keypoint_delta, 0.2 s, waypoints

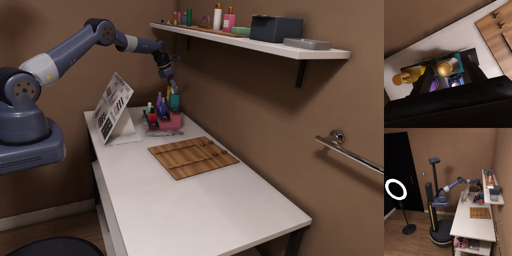R -74 367 1378, 39 91 11, 29 0 -96, 64. Base. Camera 605, 3 40 92, 100 -7 0

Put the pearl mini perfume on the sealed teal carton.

R487471496 B500500500
